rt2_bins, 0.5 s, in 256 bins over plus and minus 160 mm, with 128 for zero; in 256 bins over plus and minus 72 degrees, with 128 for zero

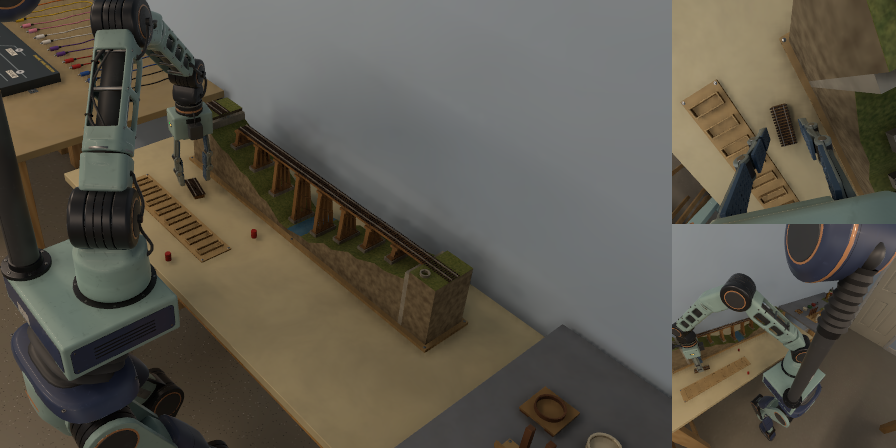R 420 371 48, 0 0 -100, 97 -24 0, 53. Base. Camera -370 -1013 1112, 54 58 -61, 76 -65 6

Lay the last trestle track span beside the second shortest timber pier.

0 128 128 114 128 128 128 158 128 128 128
